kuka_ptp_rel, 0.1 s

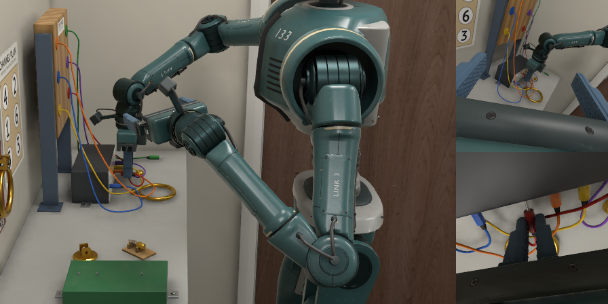R joints 73 55 -99 96 -103 67 -135, 450 -292 53, 2 1 -100, -2 -100 -1, 11. L joints -2 30 -1 140 -96 54 -22, 364 84 329, 42 -90 -7, -89 -43 17, 110. Torso joints 508. Base. Camera 307 1507 763, -6 -94 -34, -100 5 4

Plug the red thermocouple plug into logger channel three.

R: PTP_REL {A1 -0.03, A2 -0.07, A3 -0.02, A4 -0.27, A5 0.13, A6 0.00, A7 -0.50}
R: GRIP(0.0)
